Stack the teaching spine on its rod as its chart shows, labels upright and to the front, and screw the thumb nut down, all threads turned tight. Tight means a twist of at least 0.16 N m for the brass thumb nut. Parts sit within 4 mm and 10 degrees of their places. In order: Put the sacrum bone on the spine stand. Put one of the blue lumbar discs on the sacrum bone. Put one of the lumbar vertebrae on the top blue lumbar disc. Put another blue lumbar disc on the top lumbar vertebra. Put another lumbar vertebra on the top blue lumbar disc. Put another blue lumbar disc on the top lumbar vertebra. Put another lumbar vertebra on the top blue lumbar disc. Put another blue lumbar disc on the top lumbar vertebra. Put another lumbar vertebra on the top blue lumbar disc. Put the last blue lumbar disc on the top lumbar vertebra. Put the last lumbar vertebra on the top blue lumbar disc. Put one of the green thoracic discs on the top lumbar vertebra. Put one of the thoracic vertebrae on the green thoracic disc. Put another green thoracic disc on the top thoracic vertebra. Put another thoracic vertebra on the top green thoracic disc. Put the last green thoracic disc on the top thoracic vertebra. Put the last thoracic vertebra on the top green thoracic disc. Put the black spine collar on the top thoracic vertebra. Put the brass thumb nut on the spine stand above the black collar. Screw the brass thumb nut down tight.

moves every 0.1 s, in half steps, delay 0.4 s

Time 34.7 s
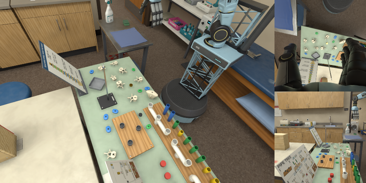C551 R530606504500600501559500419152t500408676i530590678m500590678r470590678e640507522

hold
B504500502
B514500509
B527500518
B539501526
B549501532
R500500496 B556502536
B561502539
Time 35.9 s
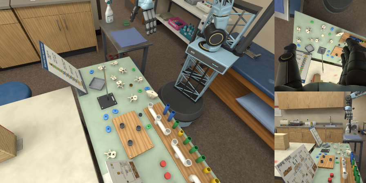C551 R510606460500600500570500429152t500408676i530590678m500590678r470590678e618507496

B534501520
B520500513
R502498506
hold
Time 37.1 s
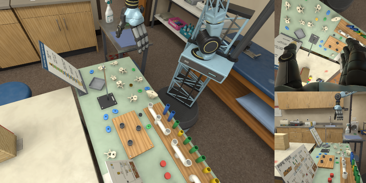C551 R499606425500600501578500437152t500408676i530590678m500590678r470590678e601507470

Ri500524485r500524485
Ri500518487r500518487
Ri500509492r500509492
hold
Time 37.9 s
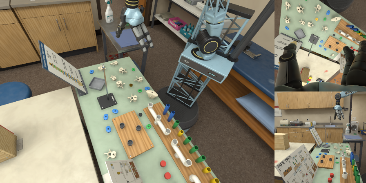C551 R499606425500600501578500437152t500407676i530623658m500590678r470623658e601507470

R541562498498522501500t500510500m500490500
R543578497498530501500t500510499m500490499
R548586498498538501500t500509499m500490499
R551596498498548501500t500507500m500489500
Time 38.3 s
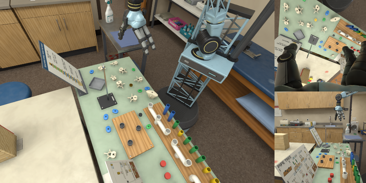C551 R504611425500600501574500433148t500413676i530624657m500584679r470624657e603506470

R553600497497554502500t500506500m500489500
R552602496496558500500t500506500m500489500
R552600496496558500500t500507500m500489500
R550598497496560500500t500508500m500488500
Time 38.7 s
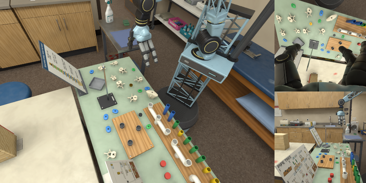C551 R516633424499600500547500412122t500425676i530624657m500570678r470624657e606505468

R551598498496560500500t500508500m500488500
R550600497496560500500t500509499m500488499
R547600496496558500500t500509500m500488494
R548600498496556500500t500509500m500488489
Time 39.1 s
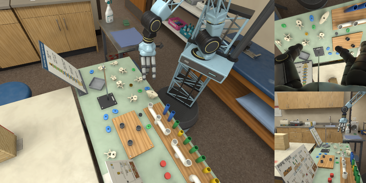C551 R527655423498600498503498400101t500432676i530624657m500556678r470624657e602506466

R548598498496552500500t500509500m500494492
R543594497497544499500t500510500m500496493
R538588497497538499500t500510499m500497494
R534578497497530499500t500510494
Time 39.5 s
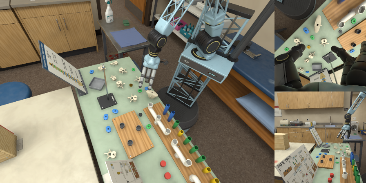C551 R537677422496600496460495408076t500441676i530624657m500540670r470624657e593510459

R531568500497522499500t500511489
R521556499498512501500t500509490
R514544500498506501500t500505492
R507524500t500503494
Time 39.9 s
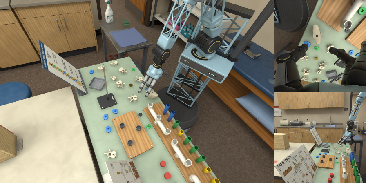C551 R545696422496600495437494423060t500453673i530624657m500536663r470624657e581517448

Rt500501499i500500501m500498499r500500501
Rt500501503i500498502m500494498r500498502
Rt500499500i500500501m500501500r500500501
R500502500m500502501
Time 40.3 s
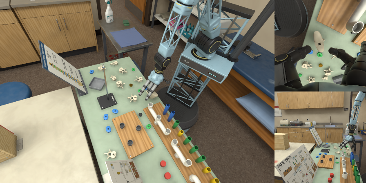C551 R548704422495600495433493426051t500461663i530624657m500536663r470624657e574523442

R499516498500496500500t500500496
R499532498500492500500t500500498
R499542498
R500540500500496500500
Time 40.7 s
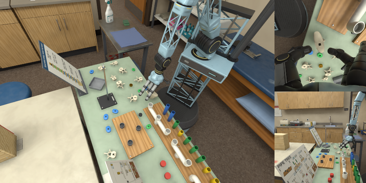C551 R548704422495600495434493425051t500461662i530625657m500536663r470625657e574523442

R500534500
R500526500
R500518500
R501514502t500502497m500499497
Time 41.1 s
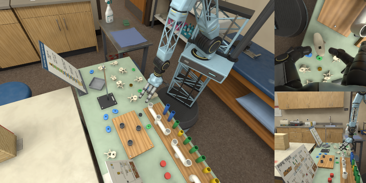C551 R548713421496600495437493422051t500462661i530625657m500536663r470625657e567529438

R501508502t500505497m500495497
R500504500
Rm500495499
Rm500495500
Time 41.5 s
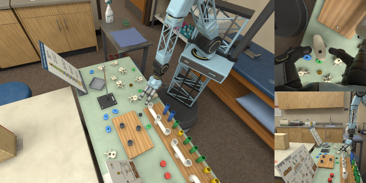C551 R548717421496600495437493422049t500463660i530625657m500536662r470625657e563533436

Rm500495500
Rt500502500m500495500
Rt500505500m500495500
Rt500506500m500495500
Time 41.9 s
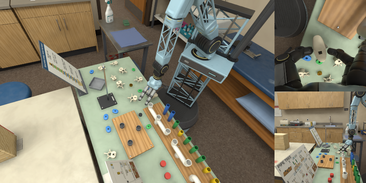C551 R548717421496600494437493422041t500466658i530625657m500530660r470625657e562534435

Rt500502500m500499500
Ri500499501m500497498r500499501
Rt500502499i500495504m500493497r500495504
Rt500504498i500493506m500491496r500493506
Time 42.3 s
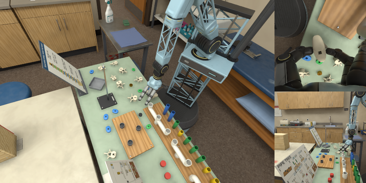C551 R548717421496600494437493422034t500469658i530625657m500526661r470625657e562534435

Ri500493506r500493506
Rt500505498i500492506m500491497r500492506
R500500500i500492506r500492506
Ri500492506r500492506
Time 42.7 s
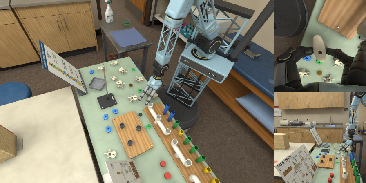C551 R548717421496600495437493422032t500469658i530620661m500525660r470620661e562534435

Ri500492505r500492505
Ri500492505r500492505
hold
R500494500i500494503r500494503
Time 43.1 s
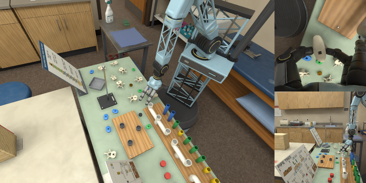C551 R548717421496600494437493422032t500470658i530611668m500525660r470611668e562534435

R500486500
R500476500i500495503r500495503
R500468500i500495502r500495502
R497454499
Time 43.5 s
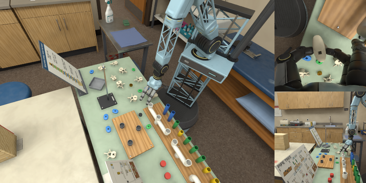C551 R548716421496600494437493422032t500470658i530603673m500525660r470603673e563533436

R494438499500502500500
R487422499502508499500i500497501r500497501
R477412498502516499500
R463402495500524500500
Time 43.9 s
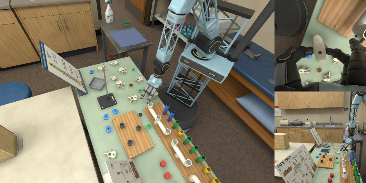C551 R547710421495600494437493423032t500470658i530597675m500525660r470597675e568527439

R454396494500528500500
R444394493502534499500
R435396491502538499500
R430398490500538500500
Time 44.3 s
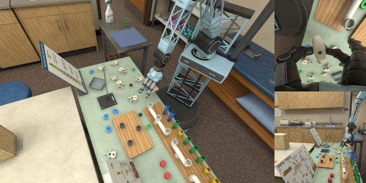C551 R543691421495600495429493430032t500470658i530595676m500525660r470595676e585516448

R428402491500538500500
R423406490500536500500
R420410489500532500500
R417410489500524500500
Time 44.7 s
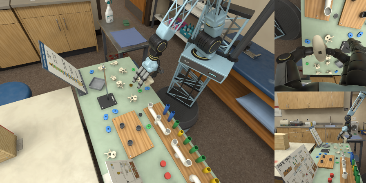C551 R527665419494600497411493455032t500470658i530595676m500525660r470594676e598509453

R414412488500514500500
R410414489500508500500e474508500
R408416490
R406420491501500502500
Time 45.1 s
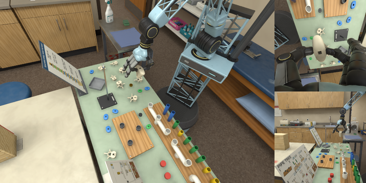C551 R512648417493600498404493474032t500470658i530594676m500525660r470594676e601508454

R410426489
R415438490
R424446492
R435456491
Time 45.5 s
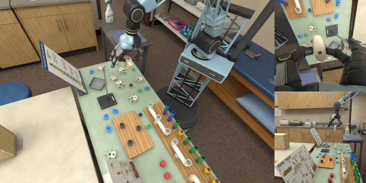C551 R490627414493600499403493477032t500470658i530595676m500525660r470594676e594511453

R444466493
R455480496
R465494496
R482500497
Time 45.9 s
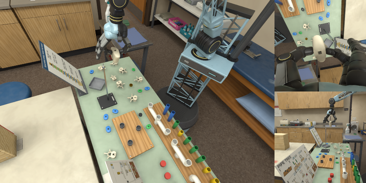C551 R476617413493600499403493477032t500470658i530595676m500525660r470594676e585515450

hold
R500498500
R500498500
hold
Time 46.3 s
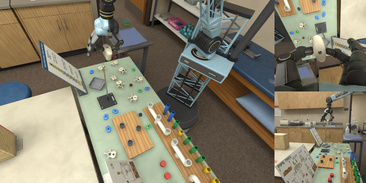C551 R468614412493600499403493477032t500470658i530595676m500525660r470594676e579519449

hold
hold
R493500497500496500500
R487502494500494500500
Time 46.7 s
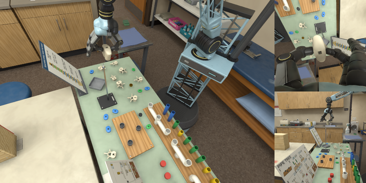C551 R468614412493600499403493477032t500470658i530595676m500525660r470594676e579518449

R480504491500492500500
R477506491500490500500
R477508491500492500500
R481512493500492500500
R488516496
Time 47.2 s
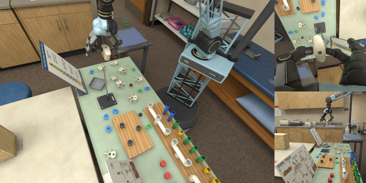C551 R465615411493600498404493473032t500470658i530595676m500525660r470594676e576520448

R493518497
R497516499498498501500
R500516500
R501514502500500500500
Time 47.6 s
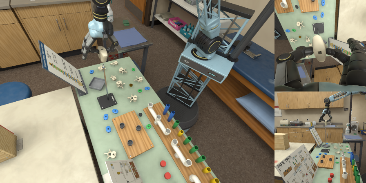C551 R461617409493600498406493468032t500470658i530595676m500525660r470594676e572523447

R500512500
R500512500
R500510500
R500504500
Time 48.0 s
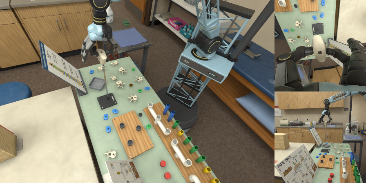C551 R461621409493600498406493467032t500470658i530595676m500525660r470594676e571524447

hold
hold
R500516500
R502534499
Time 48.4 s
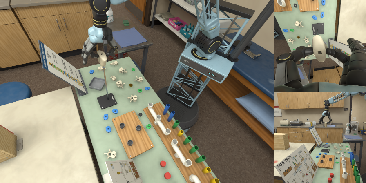C551 R461623409493600498406493467032t500470658i530595676m500525660r470594676e570524446

R502542499
R500540500
R501538502
R501538502503500501500
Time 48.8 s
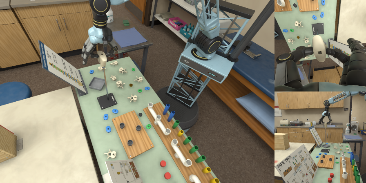C551 R461626409493600498406493467032t500470658i530595676m500525660r470594676e570525446

R502536499515502505500
R501532497527502509500
R502532496535502514500
R502532499537502514500
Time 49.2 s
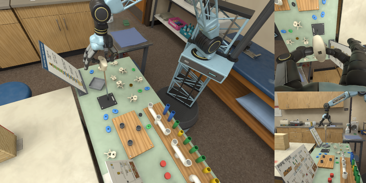C551 R461635409493600498406493467032t500470658i530595676m500525660r470594676e568526445

R502534499540502515500
R502536499540502515500
R502538499543502515500
R502544499546502516500
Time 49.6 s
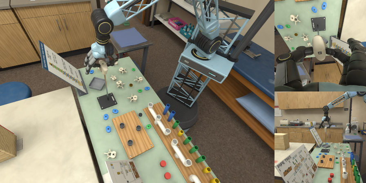C551 R461642409487598518406493468031t500470658i530595676m500525660r470594676e569530433

R502572499531502511500e490556428
R502600499
R501614502
R502616499
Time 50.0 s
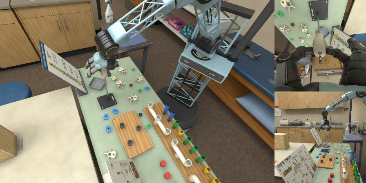C551 R460650410478586546406493467031t500470658i530595676m500525660r470594676e570539414

R503616501
R501616502
R503616501
R503612501
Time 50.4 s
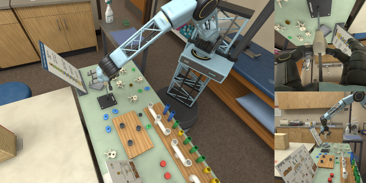C551 R460671410476581554406493468031t500470657i530595676m500525660r470594676e564550406

R504596502
R504576502
R503554501
R503538501
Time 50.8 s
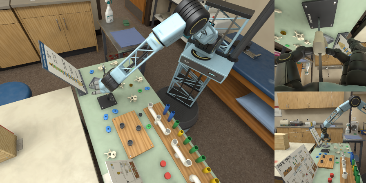C551 R460699410475580554406493467031t500470657i530595676m500525660r470594676e558565399

R503522501
R503512501
R501506502
hold
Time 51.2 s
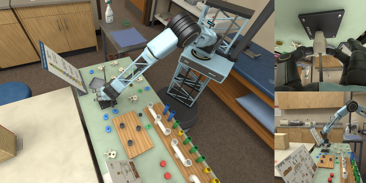C551 R460711410475580554406493467031t500471657i530594676m500525660r470594676e555574395

hold
R503502501t500503499m500493497
R503500501t500501500m500498499
Rt500499500m500500501
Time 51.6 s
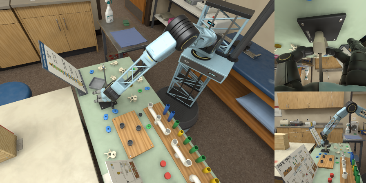C551 R460713410475581553406493467031t500471657i530594676m500525660r470594676e554575395

Rm500501500
Rt500498500
Rm500500499
Rt500496500m500502500
Rt500494501i500510495m500508499r500510495
R502500499t500491507i500517491m500512504r500517491
R502498496t500493505i500517491m500510504r500517491
R503492493t500497503i500516490m500504504r500516490
R505486490i500515489m500500501r500515489e500490504
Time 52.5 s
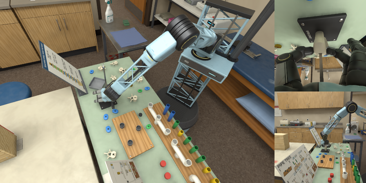C551 R460713410475581554406493467037t500468657i530595676m500528661r470595676e554574395

R508480483
R512470474t500500499i500507494r500507494
R516466462498498497500t500499500i500503497m500500501r500503497
R515470457489492490500i500502498r500502498
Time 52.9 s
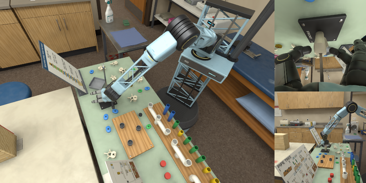C551 R461711409475581554406493467054t500461662i530617664m500538665r470617664e555573395

R511480458482482483500t500498501
R507488455476472477500t500499502
R506494454471464473500
R504496455467458474500
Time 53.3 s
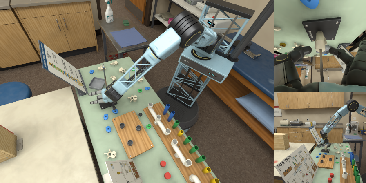C551 R464706402476582552406494466054t500461662i530623658m500538665r470623658e557567397

R504498457466456477500
R505502459468454480500
R502502458468452483500
R502504458467446485500
